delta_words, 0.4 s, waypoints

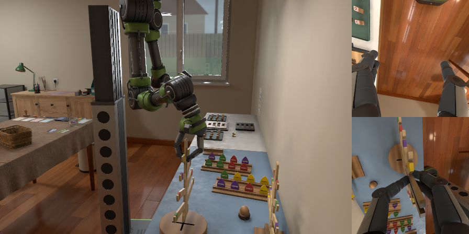R 34 350 839, -19 98 -6, -95 -18 24, 0, tips 0 -8 144, 12 8 146, -12 8 146. L 1 410 2017, 0 100 0, -100 0 3, 126, tips 0 75 145, 12 -74 147, -12 -74 147. Base. Camera 1404, 0 24 97, 100 0 0

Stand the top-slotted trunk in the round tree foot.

R left 3 down 18 away 1 tipleft 1 open 1t500527483i500473484m500474485 L tipaway 0
